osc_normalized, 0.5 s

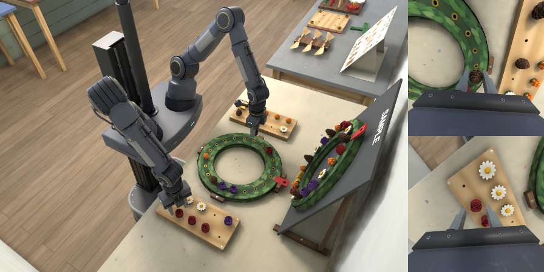R 382 -346 78, 0 0 -100, 45 89 0, 47. L 465 147 88, 0 0 -100, 0 100 0, 30. Base. Camera 825 -769 1105, -39 56 -73, 85 53 -5

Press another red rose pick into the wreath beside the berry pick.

[0.002, -0.002, -0.190, -0.010, -0.005, -0.001, 0.63, 0.000, 0.002, -0.239, 0.000, 0.000, 0.000, 0.66, 0.000, 0.000, 0.000]
